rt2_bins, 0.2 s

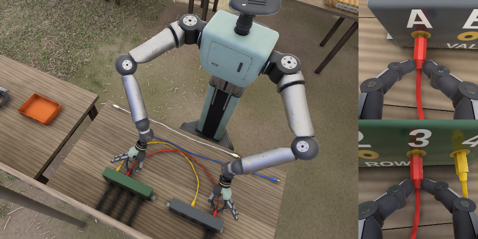R 678 -224 894, 65 -7 -75, 9 -98 17, 5, tips 0 -14 145, 23 103 129, 0 10 147, -23 103 129. L 629 273 894, 65 18 -73, 11 -98 -15, 5, tips 0 13 145, 23 -102 129, 0 -10 147, -23 -100 132. Base. Camera 941 143 2148, -46 -20 -86, -49 87 6

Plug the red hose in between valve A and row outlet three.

0 136 129 129 128 128 128 255 128 149 113 128 124 131 128 99 102 128 124 131 137 129 129 128 128 128 255 128 105 111 128 132 131 128 157 97 128 132 132 128 128 128
